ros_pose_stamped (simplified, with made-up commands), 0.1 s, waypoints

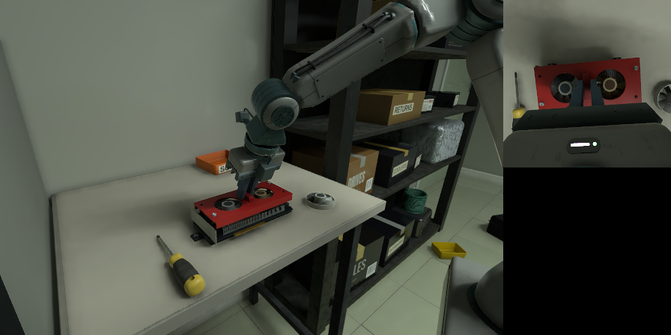R 573 145 72, 40 -11 -91, -26 -97 0, 12. Base. Camera 229 559 332, 58 -74 -35, -78 -62 0
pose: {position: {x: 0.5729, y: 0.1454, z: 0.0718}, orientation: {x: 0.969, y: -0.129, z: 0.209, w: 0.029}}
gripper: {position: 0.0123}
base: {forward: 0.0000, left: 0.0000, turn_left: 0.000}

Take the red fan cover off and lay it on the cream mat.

pose: {position: {x: 0.5714, y: 0.1460, z: 0.0748}, orientation: {x: 0.968, y: -0.136, z: 0.209, w: 0.029}}
gripper: {position: 0.0061}
base: {forward: -0.0011, left: 0.0000, turn_left: 0.000}
